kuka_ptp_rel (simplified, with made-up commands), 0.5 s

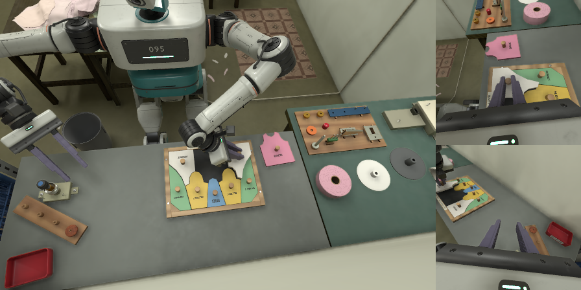R joints 96 83 -81 121 -81 52 -2, 500 -251 158, 59 49 -64, 65 -76 0, 44. L joints 116 19 -124 95 -78 101 160, 448 248 48, -6 61 -79, 99 10 0, 16. Torso joints 224. Base. Camera 780 89 805, -44 11 -89, 13 99 5

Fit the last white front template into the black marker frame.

L: PTP_REL {A1 -0.90, A2 -0.39, A3 -0.22, A4 0.26, A5 -0.35, A6 -0.67, A7 0.95}
L: GRIP(0.2)
